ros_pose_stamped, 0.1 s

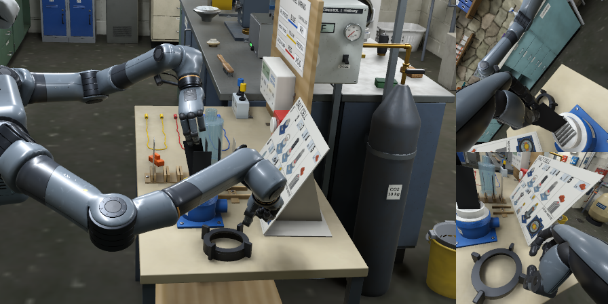R 640 -276 962, -21 30 -93, 82 57 0, 7, tips 17 30 107, 25 62 109, 6 44 75, -13 40 67. L 560 -34 1091, 19 -12 -97, 34 94 -5, 0, tips 17 -40 123, 24 -53 125, 6 -52 124, -13 -42 57. Camera 24 -1535 1744, 36 84 -39, 93 -37 6
right_pose: {position: {x: 0.6398, y: -0.2756, z: 0.9617}, orientation: {x: -0.455, y: -0.870, z: -0.085, w: 0.167}}
right_gripper: {position: 0.0070}
right_thumb: {thumb_x: 0.0168, thumb_y: 0.0295, thumb_z: 0.1073}
right_index: {index_x: 0.0254, index_y: 0.0625, index_z: 0.1086}
right_middle: {middle_x: 0.0056, middle_y: 0.0436, middle_z: 0.0747}
right_ring: {ring_x: -0.0131, ring_y: 0.0402, ring_z: 0.0665}
left_pose: {position: {x: 0.5603, y: -0.0343, z: 1.0906}, orientation: {x: 0.171, y: 0.979, z: -0.043, w: 0.105}}
left_gripper: {position: 0.0000}
left_thumb: {thumb_x: 0.0170, thumb_y: -0.0401, thumb_z: 0.1231}
left_index: {index_x: 0.0240, index_y: -0.0532, index_z: 0.1246}
left_middle: {middle_x: 0.0056, middle_y: -0.0520, middle_z: 0.1245}
left_ring: {ring_x: -0.0135, ring_y: -0.0421, ring_z: 0.0569}

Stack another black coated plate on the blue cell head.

right_pose: {position: {x: 0.6398, y: -0.2754, z: 0.9617}, orientation: {x: -0.455, y: -0.870, z: -0.085, w: 0.167}}
right_gripper: {position: 0.0069}
right_thumb: {thumb_x: 0.0168, thumb_y: 0.0290, thumb_z: 0.1074}
right_index: {index_x: 0.0254, index_y: 0.0626, index_z: 0.1086}
right_middle: {middle_x: 0.0056, middle_y: 0.0436, middle_z: 0.0749}
right_ring: {ring_x: -0.0133, ring_y: 0.0402, ring_z: 0.0657}
left_pose: {position: {x: 0.5616, y: -0.0348, z: 1.0898}, orientation: {x: 0.171, y: 0.980, z: -0.040, w: 0.090}}
left_thumb: {thumb_x: 0.0189, thumb_y: -0.0575, thumb_z: 0.1160}
left_index: {index_x: 0.0230, index_y: -0.0436, index_z: 0.1207}
left_middle: {middle_x: 0.0056, middle_y: -0.0439, middle_z: 0.1203}
left_ring: {ring_x: -0.0133, ring_y: -0.0413, ring_z: 0.0575}
